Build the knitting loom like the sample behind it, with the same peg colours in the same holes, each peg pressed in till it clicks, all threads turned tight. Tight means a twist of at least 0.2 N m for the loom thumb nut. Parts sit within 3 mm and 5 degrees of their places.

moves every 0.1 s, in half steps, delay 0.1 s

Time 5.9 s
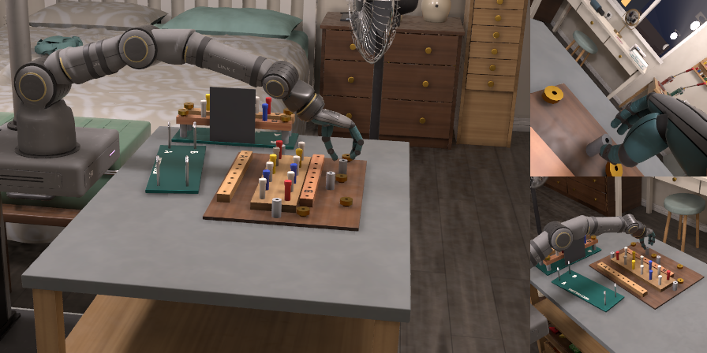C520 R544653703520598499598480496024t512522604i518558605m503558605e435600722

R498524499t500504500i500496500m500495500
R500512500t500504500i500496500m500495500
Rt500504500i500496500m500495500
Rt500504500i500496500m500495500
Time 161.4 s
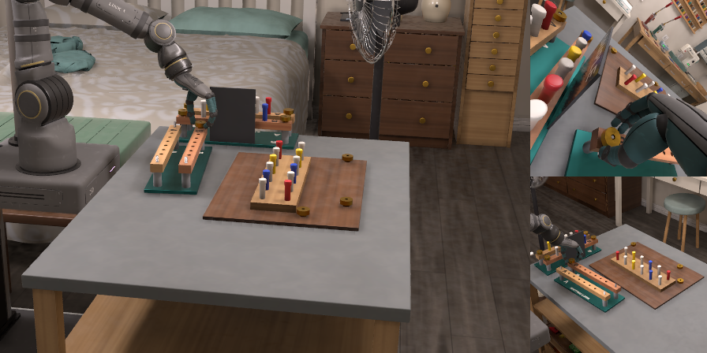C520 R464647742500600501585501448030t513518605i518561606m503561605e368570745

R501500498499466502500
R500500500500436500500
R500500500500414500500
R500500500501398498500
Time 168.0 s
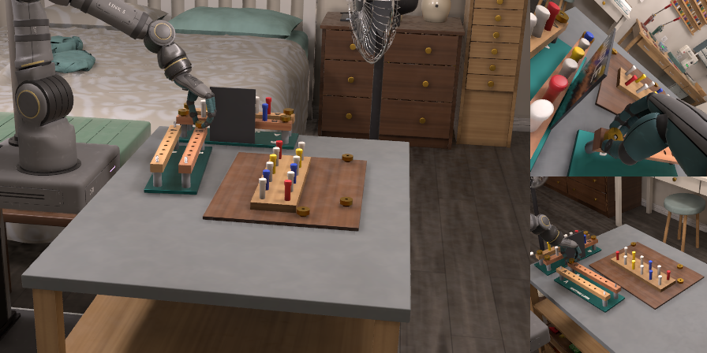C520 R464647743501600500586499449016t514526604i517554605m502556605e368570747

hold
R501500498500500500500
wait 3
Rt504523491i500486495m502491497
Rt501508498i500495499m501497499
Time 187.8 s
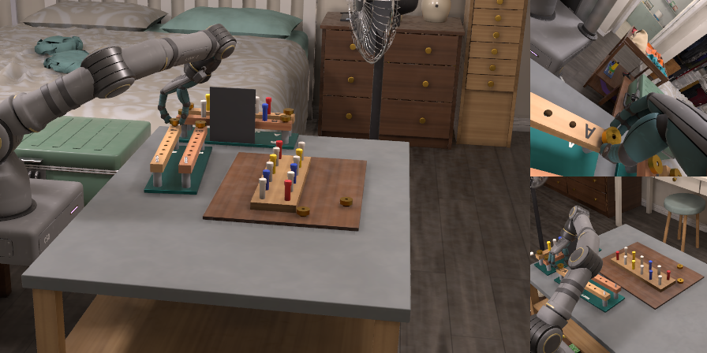C520 R449646742501600500410501544022t513522604i518557605m504556606e423602674

R499498497502646501500t501508498i500495499m500497498
R499498497502648501500t502514496i499492498m500495498
R499500497502648501500t503516495i499491497
R498500499502646501500t503516495i499490497m500494498
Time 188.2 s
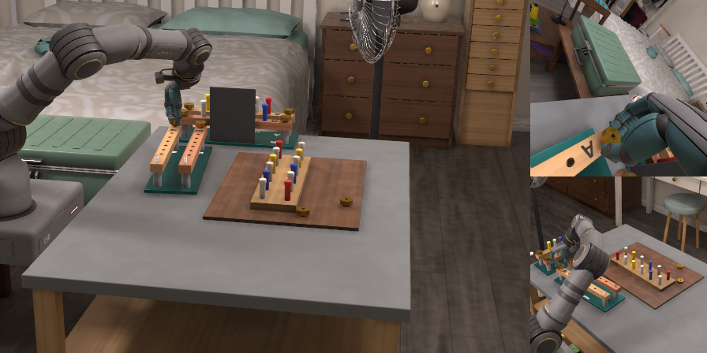C520 R449646742501600499470501596019t512523604i518555605m504554605e410587659

R498502499500640500500
R501502498501632498500
R501500498501622498500
R501498498501610498500
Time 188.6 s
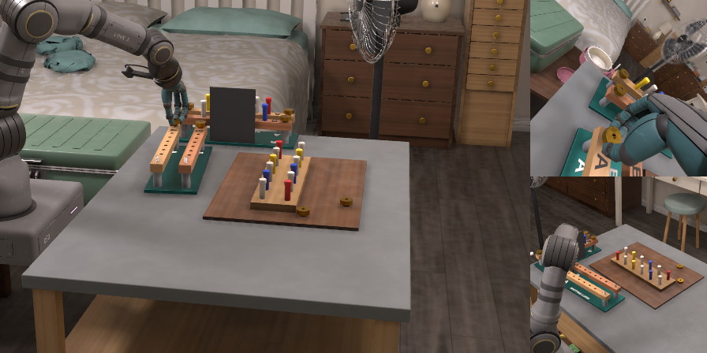C520 R449646742499600499548501588018t511524604i517555605m503554605e387572667

R501498498503602499500
R501498498501602498500
R501498498501612498500
R503498499500622496500
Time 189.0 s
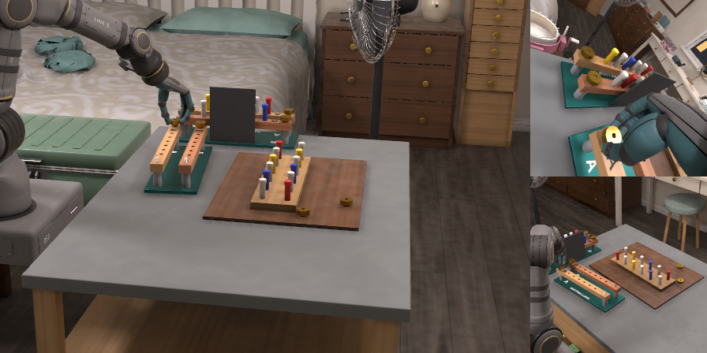C520 R449646742498600500589502545018t512525604i518555605m503554605e378570675

R503498499500634496500
R503498499498642495500
R504498497497646496500
R504498497497648496500
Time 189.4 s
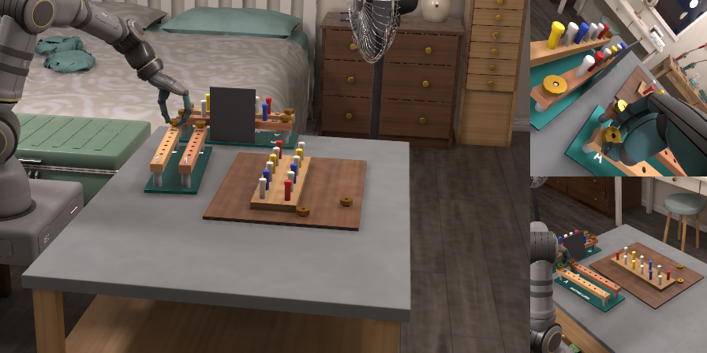C520 R449646742499600501597501476018t512524604i517555605m503553605e387573680

R504498497498648499500
R502498496498644499500
R502498496498630499500
R500498496497608501500t505516495m500496499
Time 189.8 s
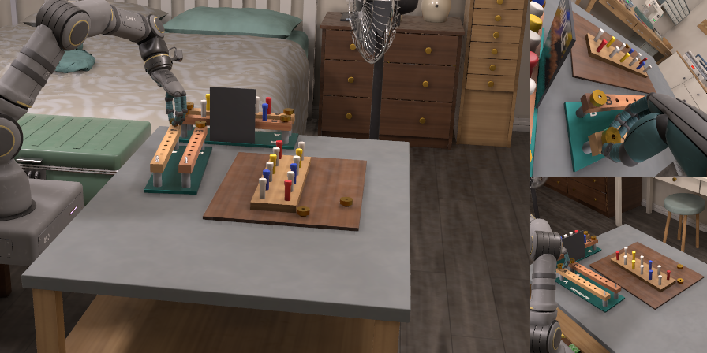C520 R449646742500600502548501412018t511523604i517554605m503553605e400584694

R502498496497570501500
hold
R502498496498512499500
hold
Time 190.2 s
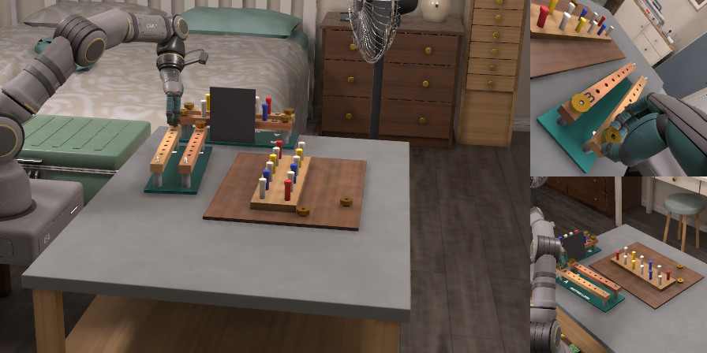C520 R449646742500600501502501400018t513523604i517554605m503553605e405593701

hold
R502498496500486500500t503515496
R502498496500466500500t501507499i500496499m500499500
R502498496500428500500t500499500i500501500m500501500
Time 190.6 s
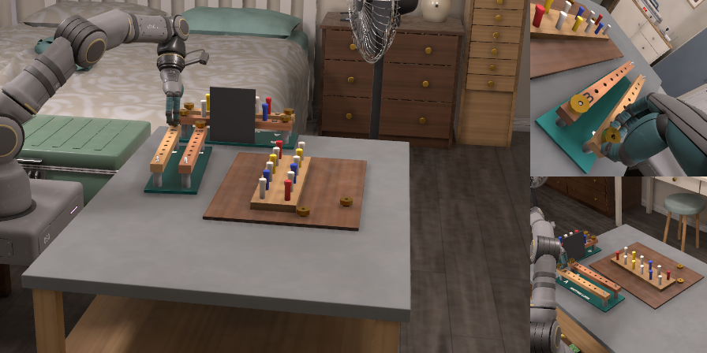C520 R449646742500600500502500400018t513523604i517554605m503553605e405593702

R503498499500392500500
R501498498500368500500t500499500i500502500m500502500
R498498499500356500500t500499500i500502500m500503500
R498498499498354499500t499498500i500503500m500503500
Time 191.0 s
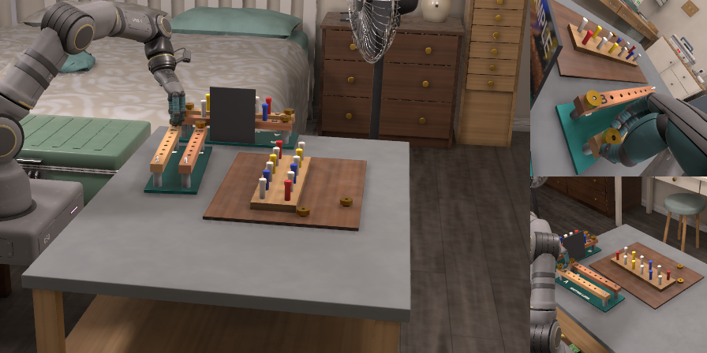C520 R450646742500600501550501413022t513521604i517556605m503555605e399584694

R499498497498354499500t499498499i500502500
R499498497500354500500
R496500498500358500500m500502500
R496498498500372500500m500502500
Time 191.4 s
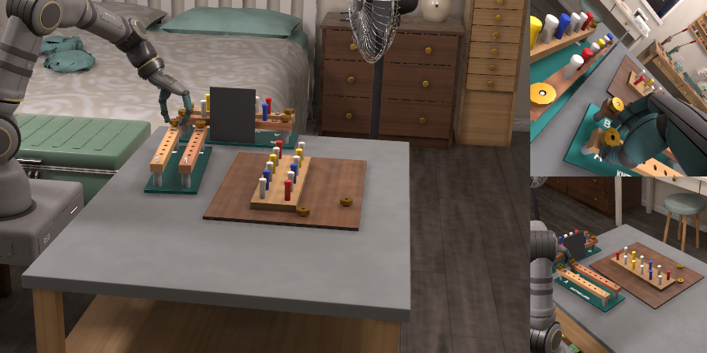C520 R449646742499600500598500478026t513519604i517558605m503557605e386573681

R498498499503388499500t500500501i500501500
R503496499503402499500
R504496500503408499500
R505496498501408498500
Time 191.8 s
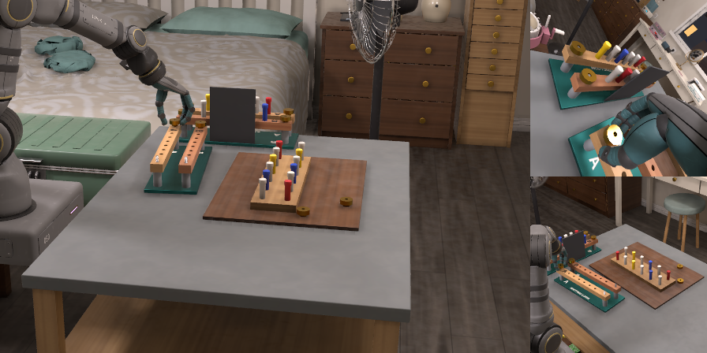C520 R448646742499600499589501545029t513518604i517560605m503559605e377570675

R503498499501408498500
R503498499503396499500
R502496501503380499500e598528450
R502496501504364500500
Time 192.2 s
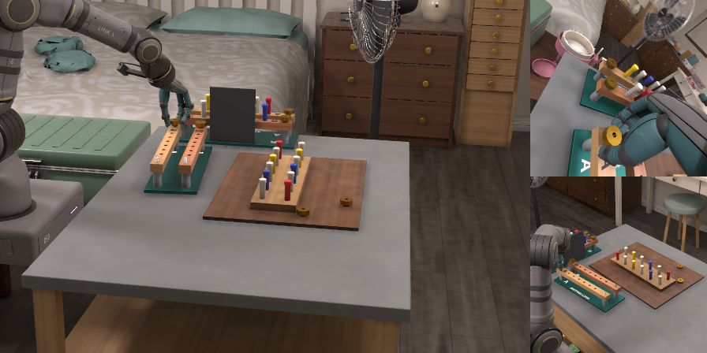C520 R449646742500600498555501583028t513519605i517560605m503559605e381571672

R501494498504356500500
R502496496502354501500
R502500496500354500500
R502502496500354500500
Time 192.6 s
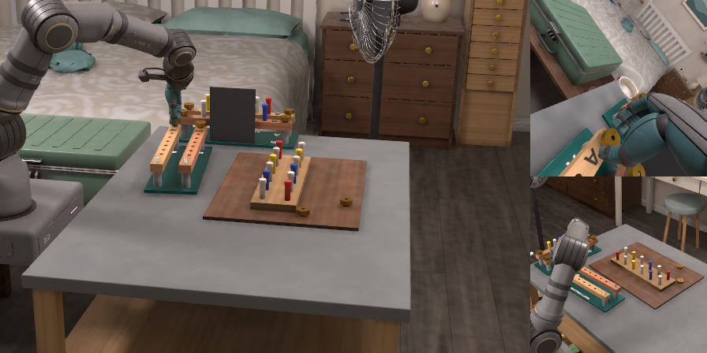C520 R449645742500600500481500598028t513519605i517560605m503559605e402580664

R502502496500354500500
R502502496500364500500
R502502496497378501500
R499502497497410501500
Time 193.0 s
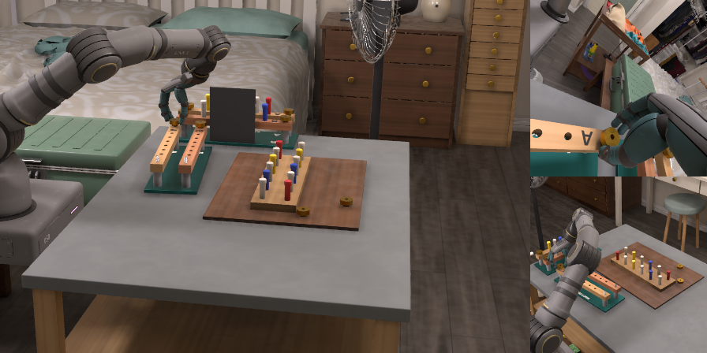C520 R449645742501600501415500553028t513519605i517560605m503559605e419596674

R499500497497446501500
hold
hold
hold
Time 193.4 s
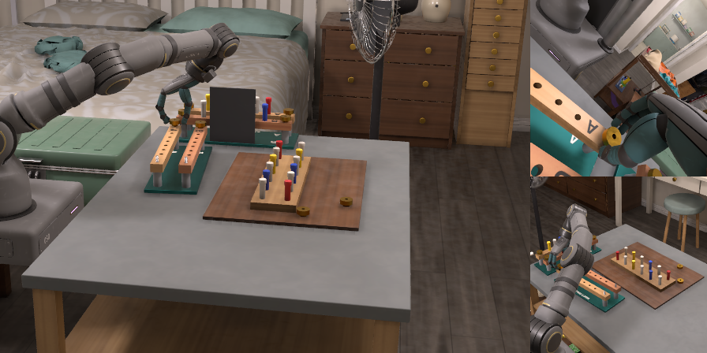C520 R449646742500600500401500515028t513519605i517560605m503559605e422604685

hold
hold
hold
R498498499
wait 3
R499498497501516498500t500504500i500498500m500496500
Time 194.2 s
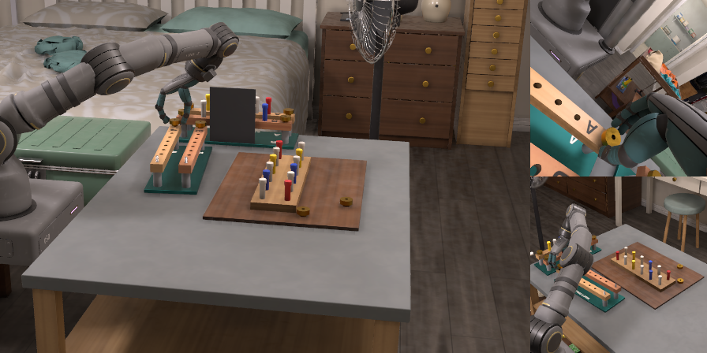C520 R449646742500600500401500515028t513519605i517560605m503559605e422604685

R499498497501536498500t500506500i500496500m500495500
R502498496501574498500t500506500m500495500
R499498497503606499500i500496500
R499498497502632501500t500503499i500499500
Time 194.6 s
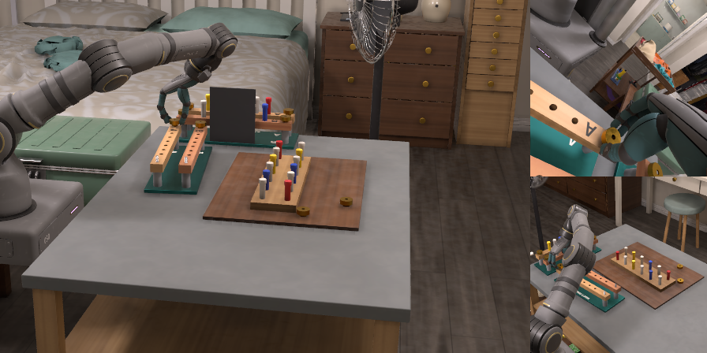C520 R449646742501600500405501531021t513522605i517557605m503556606e421600680

R499498497502642501500t501509498i500495499m501497499
R499498497504646502500t502515495i500492497m501496498
R498498499504646502500t503517495i500491497m501495498
R498500499502648501500t504517494i500490497m500494497
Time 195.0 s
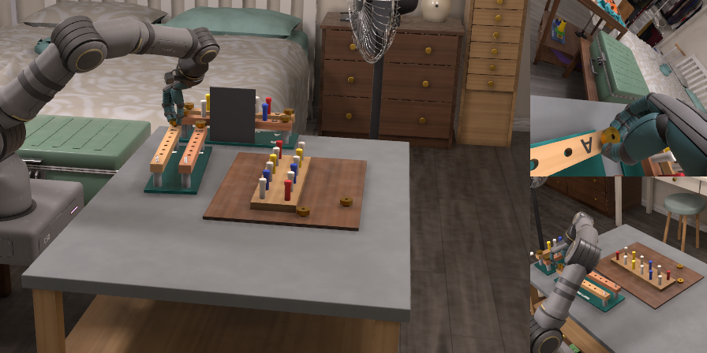C520 R449646742501600500452501588019t511524605i518555605m504554605e410586666

R498500499502646501500t504517495m500494498
R499500497502634501500
R501500498503618499500t505517495
R501500498500606500500
